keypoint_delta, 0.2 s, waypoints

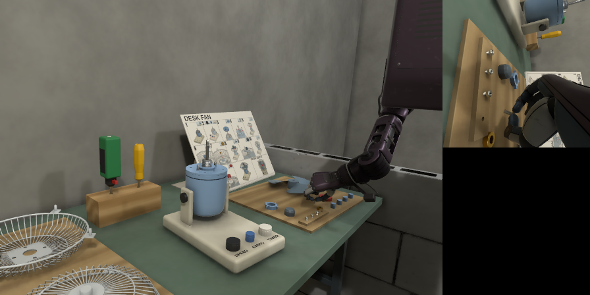R 290 320 858, -15 81 56, -99 -15 -5, 0, tips 15 30 91, 16 47 92, 5 37 57, -8 35 50, -18 34 46. Base. Camera 363, 1 20 98, 100 -4 0

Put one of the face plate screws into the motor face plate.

R514506488487487516488489510t500502499i499499498m500500499r500500500l501499501 B500500500
